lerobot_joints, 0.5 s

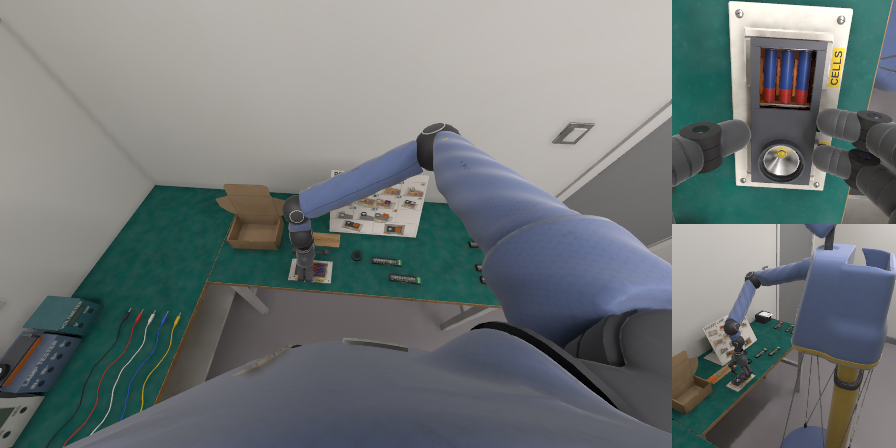R joints 74 12 -114 106 -68 -24 13, 530 71 49, 2 0 -100, -98 17 -2, 47, tips 0 -36 164, 15 33 163, -15 33 163. Torso joints 890. Base. Head -5 55. Camera 129 -10 934, 57 -5 -82, -9 -100 0
{"j1.pos": 73.8, "j2.pos": 12.0, "j3.pos": -113.8, "j4.pos": 105.6, "j5.pos": -67.8, "j6.pos": -23.7, "j7.pos": 12.6, "grip.pos": 31, "thumb_x.pos": 0.0, "thumb_y.pos": -36.5, "thumb_z.pos": 163.7, "index_x.pos": 15.2, "index_y.pos": 33.0, "index_z.pos": 162.7, "middle_x.pos": -15.2, "middle_y.pos": 33.0, "middle_z.pos": 162.9, "t1.pos": 890.0, "forward.pos": 0.0, "left.pos": 0.0, "turn_left.pos": 0.0, "pan.pos": -5.0, "tilt.pos": 55.0}

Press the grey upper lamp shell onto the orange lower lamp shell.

{"j1.pos": 73.5, "j2.pos": 12.1, "j3.pos": -113.9, "j4.pos": 104.7, "j5.pos": -67.6, "j6.pos": -23.0, "j7.pos": 11.7, "grip.pos": 21, "thumb_x.pos": 0.0, "thumb_y.pos": -32.9, "thumb_z.pos": 163.5, "index_x.pos": 15.2, "index_y.pos": 24.1, "index_z.pos": 158.4, "middle_x.pos": -15.2, "middle_y.pos": 24.2, "middle_z.pos": 158.2, "t1.pos": 889.9, "forward.pos": 0.0, "left.pos": 0.0, "turn_left.pos": 0.0, "pan.pos": -5.0, "tilt.pos": 55.0}
